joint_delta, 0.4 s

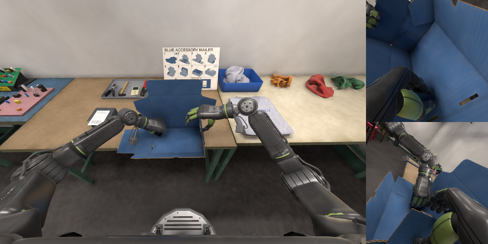R joints 37 31 -29 101 86 -70 -41, 471 -63 144, 9 39 -92, 19 90 40, 66, tips 14 7 125, 21 88 125, 4 88 125, -12 89 122, -27 89 109. L joints 48 40 -58 90 77 -55 -53, 517 128 18, 27 2 -96, -11 99 -1, 0, tips 16 -37 124, 20 -51 124, 5 -46 123, -12 -48 120, -28 -50 108. Torso joints 416. Base. Head 0 48. Camera 99 -1 583, 67 0 -74, 0 -100 0

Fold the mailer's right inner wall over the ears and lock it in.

R511471474490474510515486t502506500i500500500m500500500r500499500l500502500 L491494494486502505488500t502471486i500512495m500504498r500500500l500501500 B500500500
